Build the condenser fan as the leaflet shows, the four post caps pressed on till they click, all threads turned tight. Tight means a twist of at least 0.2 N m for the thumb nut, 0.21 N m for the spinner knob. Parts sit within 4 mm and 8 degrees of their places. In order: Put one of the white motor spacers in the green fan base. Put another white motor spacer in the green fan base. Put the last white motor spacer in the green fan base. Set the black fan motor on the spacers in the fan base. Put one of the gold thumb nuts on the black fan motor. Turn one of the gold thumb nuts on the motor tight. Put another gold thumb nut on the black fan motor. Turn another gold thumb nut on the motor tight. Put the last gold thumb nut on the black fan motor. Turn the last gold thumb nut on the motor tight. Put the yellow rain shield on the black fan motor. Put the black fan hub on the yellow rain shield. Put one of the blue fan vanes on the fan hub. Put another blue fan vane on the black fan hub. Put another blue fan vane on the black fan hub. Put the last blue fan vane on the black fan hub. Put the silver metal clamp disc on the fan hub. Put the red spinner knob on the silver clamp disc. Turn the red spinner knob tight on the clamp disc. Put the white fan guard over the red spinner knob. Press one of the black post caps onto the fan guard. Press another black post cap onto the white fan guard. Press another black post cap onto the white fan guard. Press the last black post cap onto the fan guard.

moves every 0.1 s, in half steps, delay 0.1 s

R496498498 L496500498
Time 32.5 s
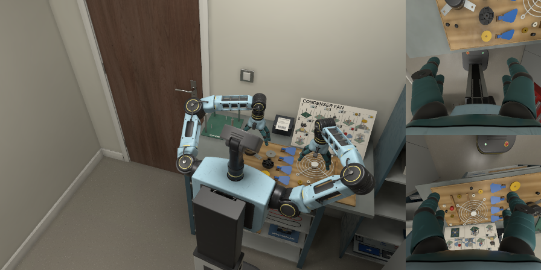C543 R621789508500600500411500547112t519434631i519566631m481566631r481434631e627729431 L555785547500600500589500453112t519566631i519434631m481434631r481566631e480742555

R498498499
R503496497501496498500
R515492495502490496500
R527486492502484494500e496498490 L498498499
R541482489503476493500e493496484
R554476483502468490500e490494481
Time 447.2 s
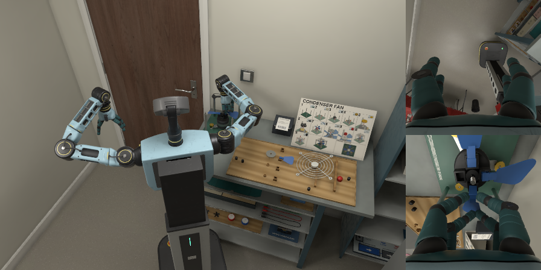C543 R530824650519598498527497596010t519486630i519512630m481510630r481498628e557781585 L367785572500600500599500517112t519566631i519434631m481434631r481566631e332764513

R503508497i498492497
R506504496i498492497
R506502496i498492497
R503502497499500497500i498492497
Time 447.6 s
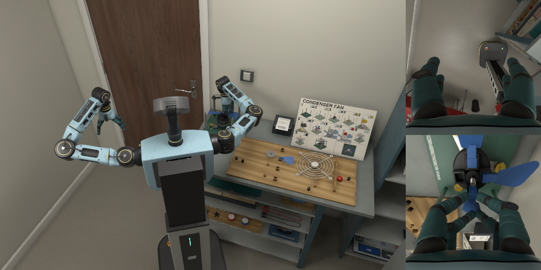C543 R531826650519598498526497597010t519487630i519512630m481510630r481498628e557781584 L367785572500600500599500517112t519566631i519434631m481434631r481566631e332764513

R499504497497500490500i498492497
R494504500495500481500i498492497
R489502500493500474500i498492497
R487502501493500469500i498492497e456492529
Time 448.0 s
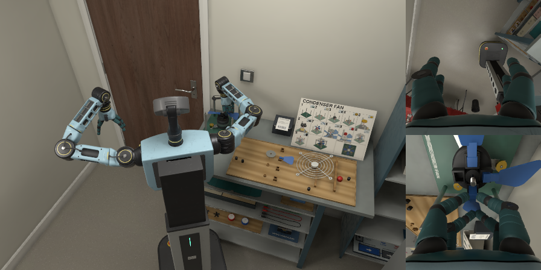C543 R531826650525597496525497597010t519487630i519512630m481510630r481498628e554781587 L367785572500600500599500517112t519566631i519434631m481434631r481566631e332764513

R488502502492500471500i498492497e456486528
R491500501495500476500i498492497e462486524
Ri498492497
Ri498492497
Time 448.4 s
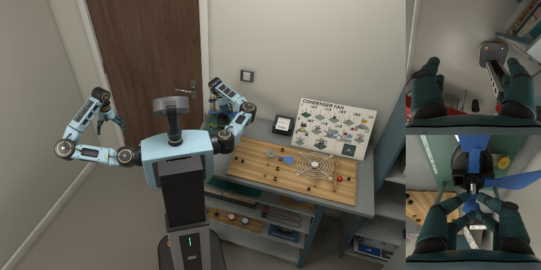C543 R529827651540591493525497597010t519487630i519512630m481510630r481498628e548779590 L367785572500600500599500517112t519566631i519434631m481434631r481566631e332764513

Ri498492497
Ri498492497
R501500498500500500500i498492497
Rt500507498i498489496m500490496r500507497
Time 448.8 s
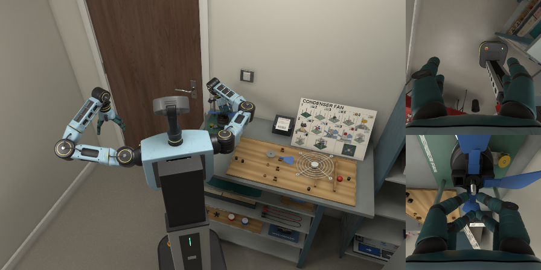C543 R529827651541591493525497597010t519487630i519512630m481510630r481498628e548779590 L367785572500600500599500517112t519566631i519434631m481434631r481566631e332764513

R501504498t500514494i498479489m500480489r500517490
R501506498t500522489i499468480m500469480r500527481e497494503
R500506496500508500500t500522488i499467478m500468478r500528479e494490504
R500504494500514500500t500518491i499473484m500474484r500522484e491486507
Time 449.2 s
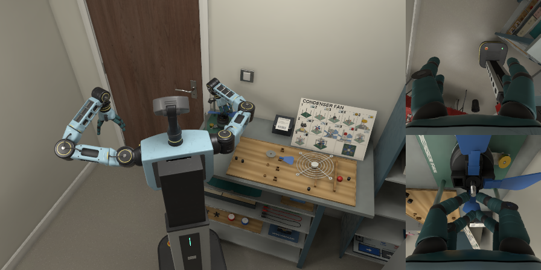C543 R529828651541591492526497597008t519488630i519511630m481509630r481500628e548779591 L367785572500600500599500517112t519566631i519434631m481434631r481566631e332764513

R499500493500514500500t500507497i500489495m500489495r500509495
Rt500499500i500501500m500501500r500498500
Rt500496500i500503500m500503500r500496500
Rt500495500i500504500m500504500r500495500
